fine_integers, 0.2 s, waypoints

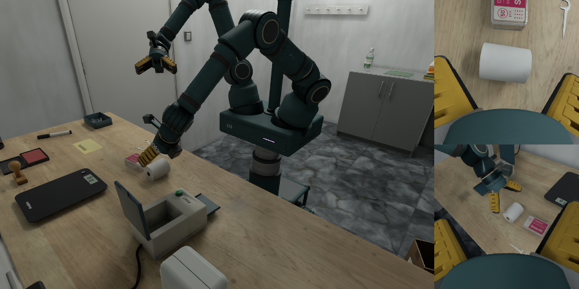R 479 -217 315, 63 68 -36, 73 -68 0, 87. L 617 -48 88, 3 -58 -82, -100 -4 0, 87. Camera 1019 594 511, -64 -61 -46, -69 73 0
47915,-21730,31461,-20831,-9148,-14301,8701,61739,-4847,8845,19164,-18337,6101,8679

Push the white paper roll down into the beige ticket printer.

47919,-21740,31460,-20830,-9147,-14301,8699,61780,-5603,6645,19083,-18427,6094,8681
